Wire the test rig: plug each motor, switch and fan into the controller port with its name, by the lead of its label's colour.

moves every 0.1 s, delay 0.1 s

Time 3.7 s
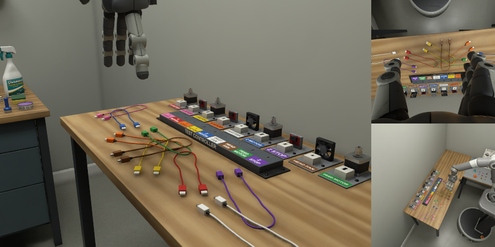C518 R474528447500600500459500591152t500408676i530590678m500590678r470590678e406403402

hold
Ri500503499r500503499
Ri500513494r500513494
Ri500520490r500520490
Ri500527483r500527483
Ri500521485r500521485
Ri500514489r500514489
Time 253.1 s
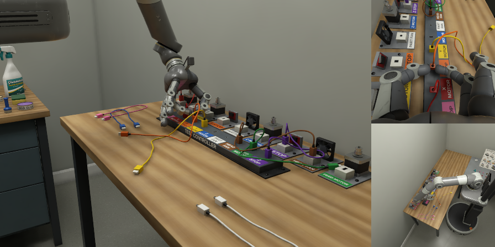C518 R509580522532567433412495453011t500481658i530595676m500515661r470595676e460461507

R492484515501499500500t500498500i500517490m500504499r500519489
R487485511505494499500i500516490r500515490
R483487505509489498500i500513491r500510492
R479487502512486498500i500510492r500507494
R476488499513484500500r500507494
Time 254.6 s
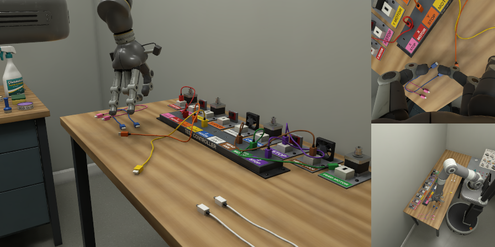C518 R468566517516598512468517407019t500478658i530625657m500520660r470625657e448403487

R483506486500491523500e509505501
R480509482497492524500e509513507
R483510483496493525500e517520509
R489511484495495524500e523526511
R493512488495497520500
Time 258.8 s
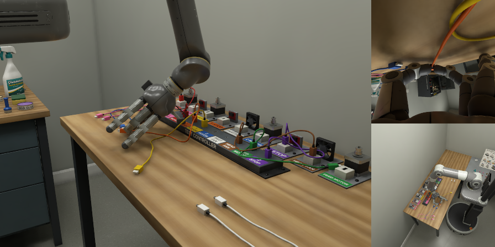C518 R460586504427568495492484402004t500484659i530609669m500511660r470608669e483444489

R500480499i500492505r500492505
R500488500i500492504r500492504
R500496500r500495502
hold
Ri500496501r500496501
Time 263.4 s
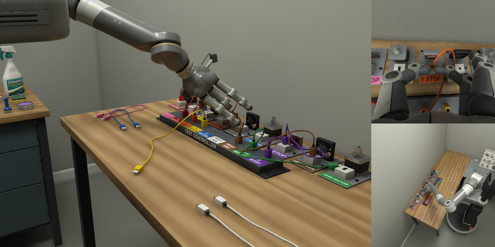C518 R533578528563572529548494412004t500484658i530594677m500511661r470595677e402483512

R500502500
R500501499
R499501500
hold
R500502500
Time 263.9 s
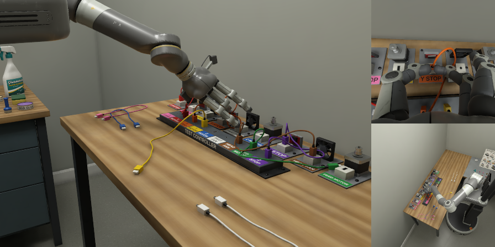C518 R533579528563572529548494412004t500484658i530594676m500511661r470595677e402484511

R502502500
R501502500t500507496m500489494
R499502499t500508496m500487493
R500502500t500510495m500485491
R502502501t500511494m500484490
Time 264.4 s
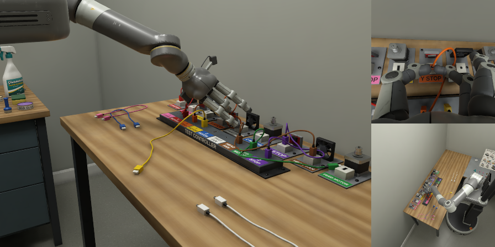C518 R533580528563572529548494412004t500484658i530594676m500511661r470595677e402485511

R501502500t500512494m500482489
R500503499t500513493m500480488
Rm500480487
hold
R500503499500500500500
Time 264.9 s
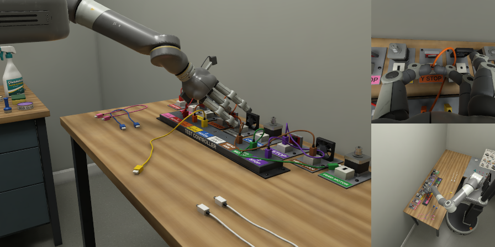C518 R533580528563572529548494412004t500484658i530594676m500512661r470595677e402485511

hold
hold
R501502500
Rt500516491i500502500m500476484r500501499
R502502500501499501500t500523484i500503499m500465472r500503498
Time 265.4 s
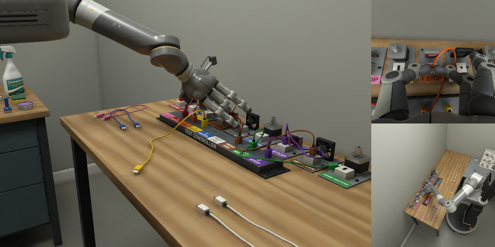C518 R533580528563572529548494412004t500484658i530594676m500512661r470595677e402485511

R502503500502498501500t500526480m500461465r500502499
R503505500t500527480i500499500r500501500
R504508501m500460465r500499501
R504509501r500498501
R503511501
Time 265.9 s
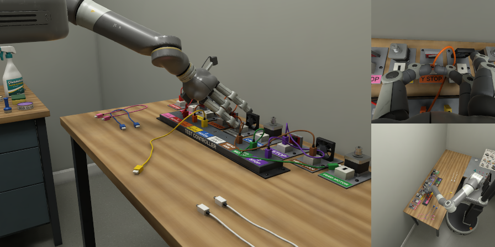C518 R533580528562572532549496413004t500485658i530595676m500512661r470596676e403486511

hold
hold
hold
R503507500
R503509501
R503510501
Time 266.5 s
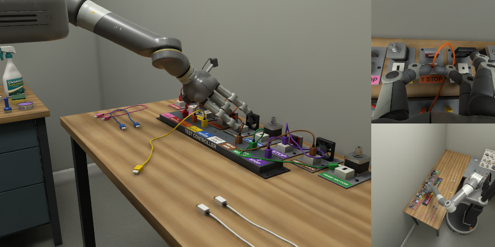C518 R533581528562572531549496413004t500485659i530595676m500512661r470596676e403487511

hold
R503508500
R502506500
hold
hold
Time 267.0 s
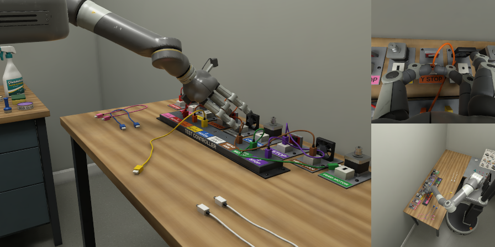C518 R533581528562572531549496413004t500485659i530595676m500512661r470596676e403487511

R502505500
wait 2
R501503500t500524482i500502499m500463469r500501499
R500501500t500513490i500513494m500478484r500506497
R500500500500499500500t500499498i500522487m500500496r500520488
R499499500t500493500i500521487m500508499r500517490
R496495498t500492500i500516489m500510500r500516489
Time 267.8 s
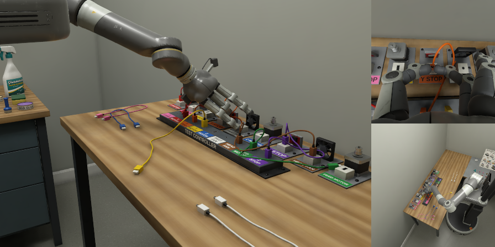C518 R534581528562572532549496413004t500484658i530607670m500512660r470604672e403487511

R493491496i500510492r500512491
R489487495t500497500m500503501r500510492
R485481493i500503497
R477467491498502501500t500501500
R470456489497505502500i500503497
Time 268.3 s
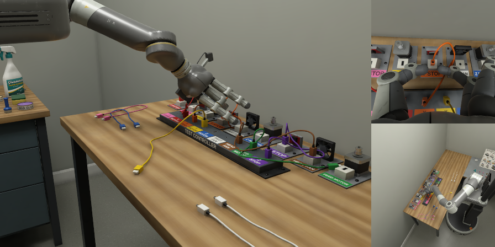C518 R529575526562572532550496413020t500477658i530622659m500520660r470624658e397483511

R467458488496508501500i500504496
R468465488495510501500e473442489
R470471489494510502500
R474479487494508503500
R478486484495507504500
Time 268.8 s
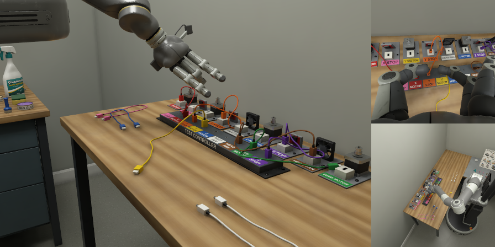C518 R512555519563575518537490408019t500478658i530622659m500520660r470625657e383453506

R479489483495506504500
R478490482495505505500
R476492475494502509500
R476495467493500512500
R476498460493498514500e545444477
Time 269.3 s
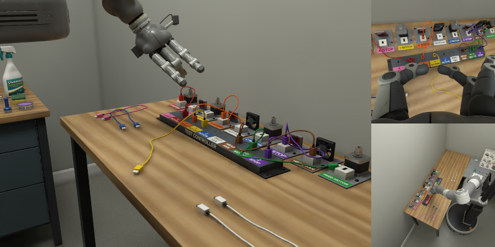C518 R499549508557582505530485406019t500478658i530622659m500520660r470625657e389422498

R475502453493494517500e539460481
R476507447491490521500e537475489
R479511445490486522500e538488497
R483514445489484522500
R485517444488481522500
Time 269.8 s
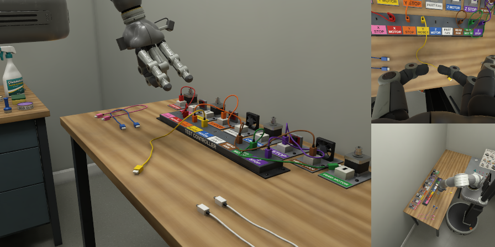C518 R486551482528596497549483415019t500478658i530622659m500520660r470625657e409404491

R486520443485479522500
R487523444483477522500
R489525449482477520500e524547529
R492526456483479516500e513553529
R494525466485482511500e504550524
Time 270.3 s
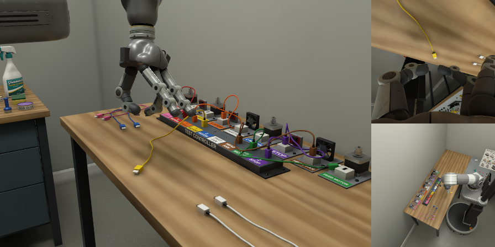C518 R478562452496596473584489447019t500478658i530622659m500520660r470625657e428418502

R495524476488487508500
R498519486492492504500
R500513494496496502500
R500507498498498501500
hold
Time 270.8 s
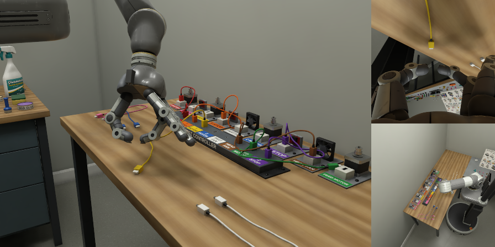C518 R476573440492588454594492468019t500478658i530622659m500520660r470625657e429438510

hold
R500500501
hold
hold
hold
R502507504495500500500
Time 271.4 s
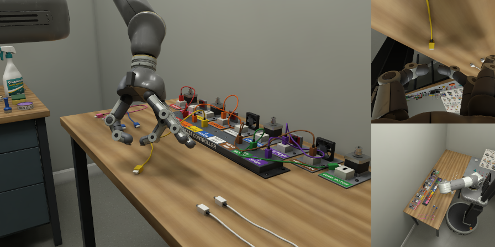C518 R476574440492588453595492469019t500478658i530622659m500520660r470625657e429439511

R503515509490500501500
R502519512488500501500
R503521511488500501500
R502522507491500501500
R501521504494500500500
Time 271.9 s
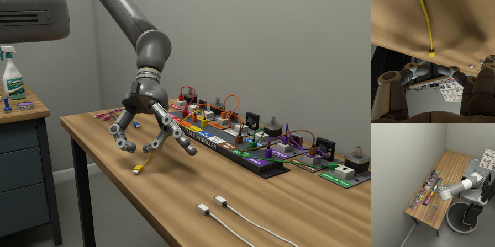C518 R477581444491579439595488470019t500478658i530622659m500520660r470625657e421455514

R501518502497500500500
R500514501
R500509500
R500505500
R500502500
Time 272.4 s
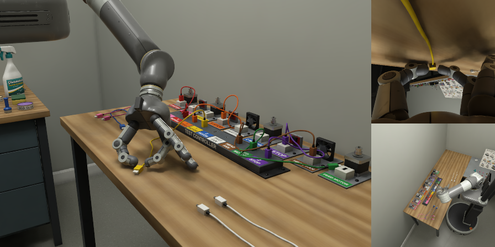C518 R477590445490575434595487471019t500478658i530622659m500520660r470625657e421466515

hold
Rt500499500
Rt500503500i500503497m500496500
Rt500504500m500495500
Rm500495500
Rt500504501i500503497m500495500
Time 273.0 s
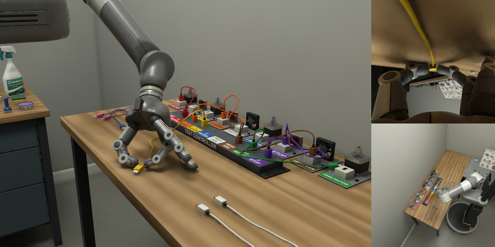C518 R477590445490575435595487471014t500480657i530622660m500517660r470625657e422466515

Rm500495500
Rt500500499m500497498
Rt500504497i500501499m500490494r500495505
Rt500508494i500497502m500484489r500493506
R500500500t500507495i500493505m500487492r500493506
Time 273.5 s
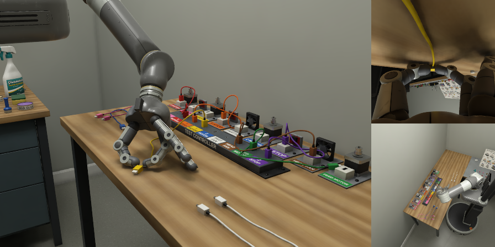C518 R477590445491575435595487471009t500482658i530620661m500514660r470624657e422466515

R500497500t500508495i500492506m500486492r500492506
R499493500t500509494i500493505m500485491r500492506
R499487500t500511494i500496503m500483490r500492506
R500481499i500499501r500492505e497487499
R501478499t500509495i500501499m500486493r500492505e495486499
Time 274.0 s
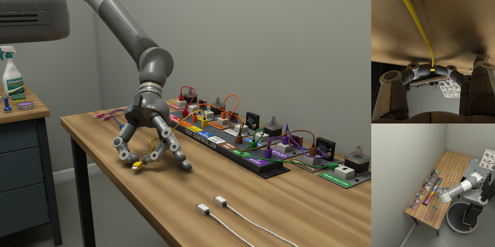C518 R477587445491575435595486471008t500482658i530607671m500514660r470612667e420463515

R500480500t500508496m500489495r500492505e495486499
R500488500t500506496m500492496r500492504e498493499
Ri500496502r500495503
Ri500495503r500497502
R500500500t500506497i500495503r500497501
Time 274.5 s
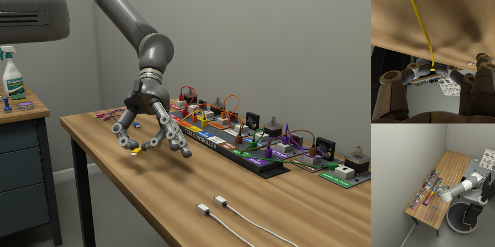C518 R477579445491575435595487471008t500482658i530607671m500514660r470600674e418458514

R500499500500502500500i500496502r500499500
R501495503501507498500
R504490506502514496500i500498501r500498501
R506487512502521494500i500497501r500497501
R508485519502528491500t500507496m500490495
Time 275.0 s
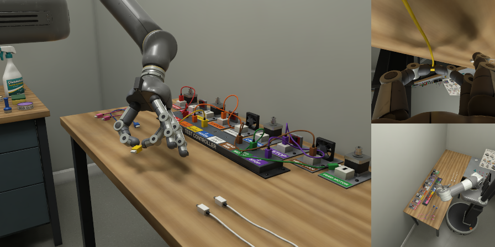C518 R478577446486577437591484461008t500482658i530600674m500514660r470598675e421455514

R510485525500532489500t500508495m500489494
R511485528498533488500t500509495i500497501m500487493r500499500
R512486529496534488500t500510494m500485492
R512487529495534489500t500511493m500483490e518492496
R512489530494534490500t500512492m500482489e518495496
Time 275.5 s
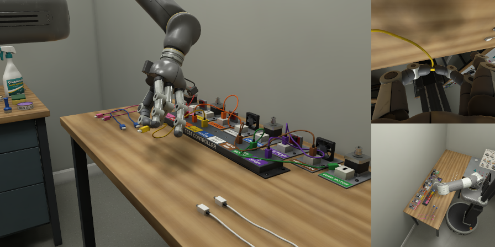C518 R482569460469581450548468419008t500482658i530596676m500514660r470594676e433446512

R513489530493534491500
R513489531492534492500
R513490531491534493500
R513491531491535494500
R514492532491535495500
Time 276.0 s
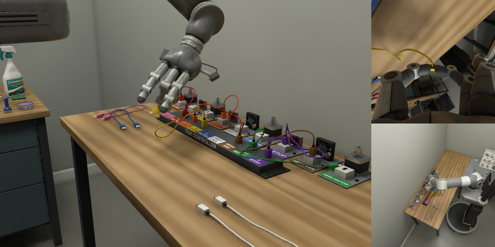C518 R489563478455581463484452414008t500482658i530595676m500514660r470594676e444443509

R514492532490535497500
R513493531490535498500
R513494531491535499500
R513494531491535499500
R514495531491535500500
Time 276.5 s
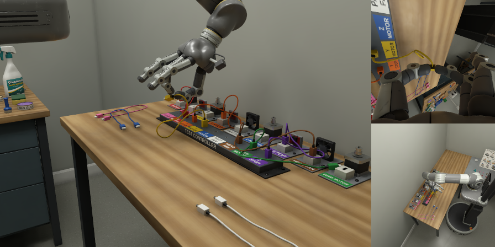C518 R495559496442580482434441453008t500482658i530595676m500514660r470594676e459441503

R514496531491535501500e520500489
R514497530491535501500
R513498530491535502500
R512499530491535503500
R512500528490535503500
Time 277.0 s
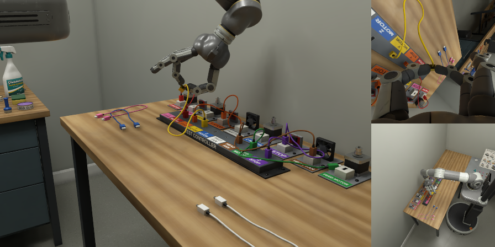C518 R503556514438578507423438514008t500482658i530595676m500514660r470594676e470440497

R513501528490535503500
R513502527490535504500
R512503525489534505500
R512504524488534507500
R512506523488533508500
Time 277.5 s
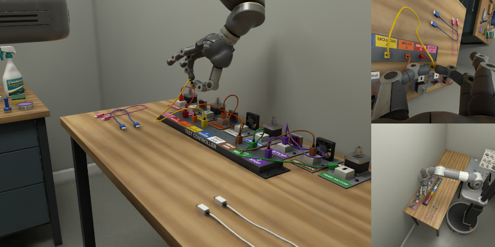C518 R510557529445578530456442569008t500482658i530595676m500514660r470594676e474438494

R512507521488532510500e503507500
R511509518489532512500
R511511516490531514500
R510512514491531516500
R510513512492530518500
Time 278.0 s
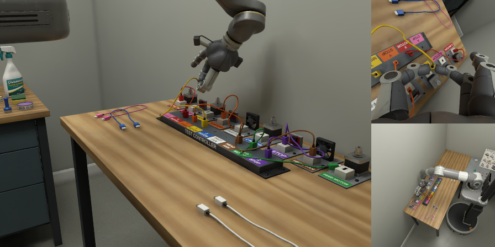C518 R516561541452576544517459590008t500482658i530595676m500514660r470594676e478443493

R509515510493529520500
R510515507495529520500
R508516504498527519500
R506515502501523516500
R504513501502519512500e511511491
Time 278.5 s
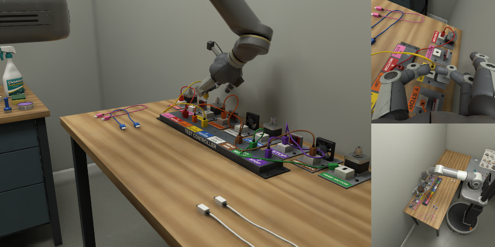C518 R521570547455563563575489565008t500482658i530595676m500514660r470594676e490453485

R503510500502515508500e507508495
R502507501502509505500
R502504500502505502500t500510494i500498501m500487493r500499501
R501501500501503500500t500506496m500492497
R499500500t500506497m500490495
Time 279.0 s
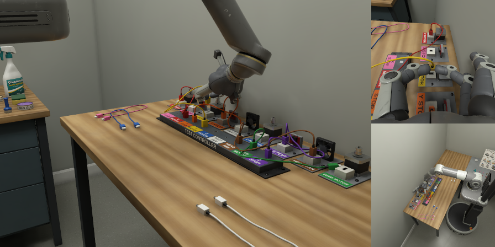C518 R523574548461556573587497548008t500482658i530595676m500514660r470594676e492455483

hold
Ri500501500r500501500
hold
hold
hold
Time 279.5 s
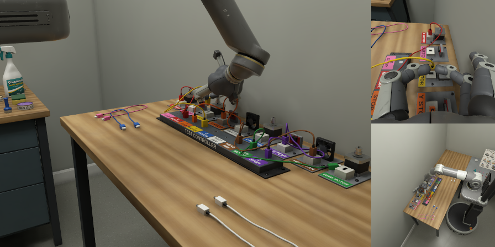C518 R523574548463556574588497547008t500482658i530595677m500514661r470595677e492455484

hold
R500505498499501498500
R500509497498502496500
R499510497498502496500
R500507498
R501506499
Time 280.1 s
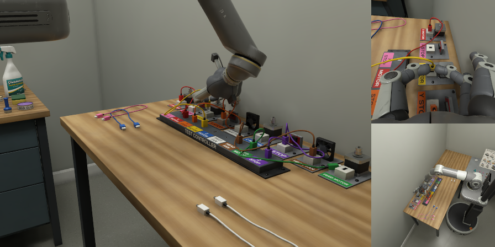C518 R523577547467559573589494546008t500482658i530595677m500514661r470595677e490455485

R501504500
R499503500
hold
R499501500
R500501500
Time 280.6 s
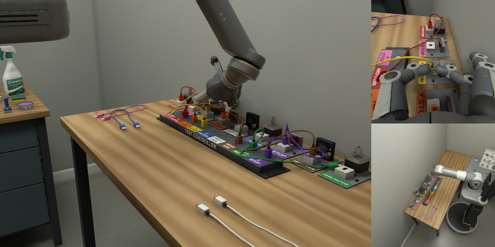C518 R523579547467560573589494545008t500482658i530595677m500514661r470595677e491456485

R500502500
hold
R500502500t500507497m500489494r500500499
Rt500508496m500487493
R500502500t500509495m500485491
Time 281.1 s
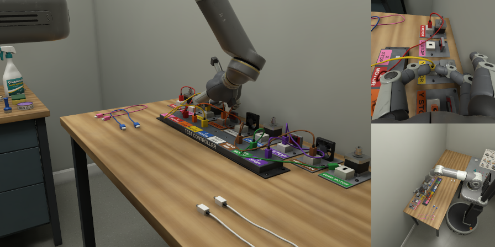C518 R523579546467560573589494545008t500482658i530595677m500514661r470594677e491457485

R500502501t500511494m500483490
Rt500512494m500481489
Rt500513493m500480488
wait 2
R501503500501497503500t500519488i500502498m500470479r500503499
R502503500502495505500t500526481m500461467
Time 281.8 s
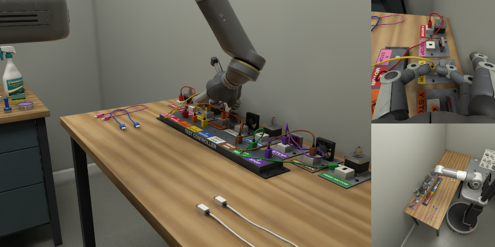C518 R523579547467560573589494546008t500482658i530595677m500514661r470595676e491457485

R502505500502497504500t500527481i500501499m500460466r500501500
R500506501t500527480r500499501
R499505502t500528479i500499501m500460465r500498501
R499506502
hold
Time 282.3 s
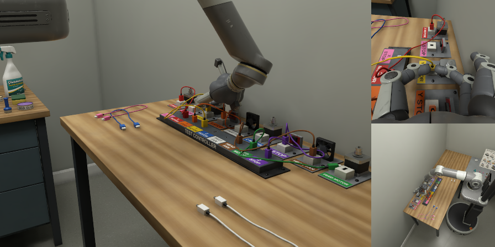C518 R523580546461556573587497550008t500482659i530596675m500513661r470596676e494462482

hold
R500504501t500527480i500499500m500461467r500499500
R500503501t500524483i500498501m500464472r500498501
R499502502499503498500t500521486i500497501m500468477r500497501
R499501502498505495500t500518489i500497501m500473482r500497501
R498501503497506493500t500515491i500498501m500477486r500498501
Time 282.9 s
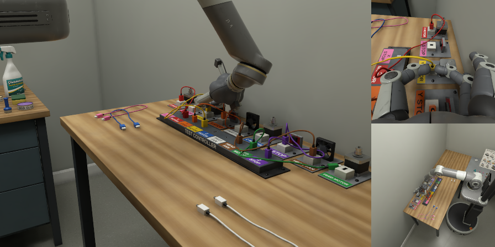C518 R523580546464558573588495547008t500482659i530593677m500513661r470593677e492459484

R498501503497506493500t500514492i500501500m500479487r500501500
R499501502498506493500t500513493m500480488
R499502502498505494500m500481488r500502499
R500502502498503496500t500512494i500501499
Rm500482488
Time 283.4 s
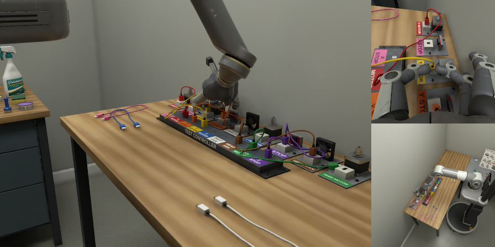C518 R523580547477564573591487540008t500482658i530593677m500514662r470593677e487452488

Rm500482489
Rt500511494
hold
R500503502t500513493i500503499m500479486r500503499
R499508502t500521487i500505498m500468475r500505498
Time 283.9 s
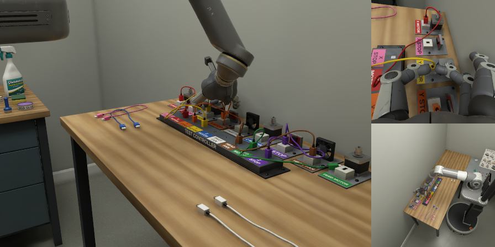C518 R523580547479565573591486539008t500482658i530594676m500514662r470594676e486451489

R498513503t500527481i500504499m500459464r500504498
R498514503500501500500t500528480i500501500m500459463r500500499
R498510503i500498501r500498501e498509504
R499508502i500497501r500498501
R499505501i500497501r500498501
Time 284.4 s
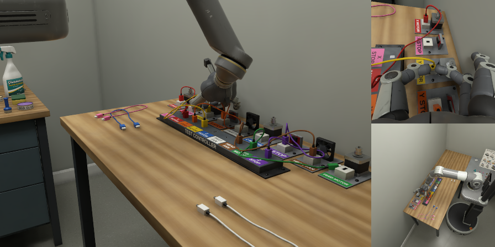C518 R523581547479565573591485538008t500483658i530597675m500514662r470597675e485453489

R499504501
hold
hold
R500502500t500525482i500503499m500461467r500503499
R500500500t500514490i500514493m500477482r500513493
R500499499t500500498i500521487m500498495r500521488
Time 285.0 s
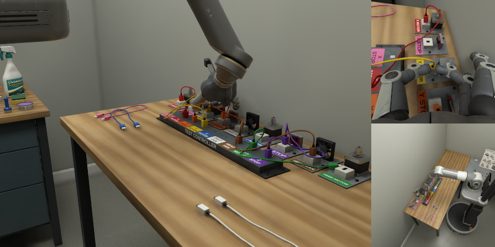C518 R523581547479565573591486538008t500483659i530597675m500514662r470597675e485452490

R501498498t500495499i500525483m500506498r500516491
R502494494t500494500i500526482m500506499r500517489
R503491490i500525481m500505499r500519487
R501488485i500523481m500502498r500519486
R498485481t500499500i500521481m500500499r500516487
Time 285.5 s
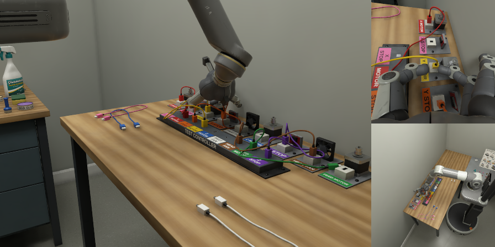C518 R521579543478565573591487539020t500478658i530614665m500521660r470614666e485450489

R497479478i500517484m500499500r500513488
R496475477500502500500i500512489
R495474474497513500500i500501500r500499501e485464499
R494476471493526500500i500494506
R493479468491532500500i500492508
